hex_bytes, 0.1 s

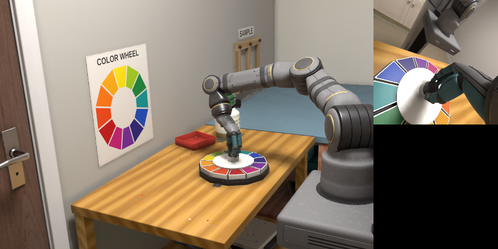R 118 484 1296, 0 100 0, 31 0 -95, 27, tips 12 18 105, 18 57 106, 3 56 105. Base. Camera 552, -2 29 96, 100 6 0

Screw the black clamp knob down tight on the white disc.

7FB80F80A7FE7FE9A1D7A80983E7F980080080080C80D7F6800800800
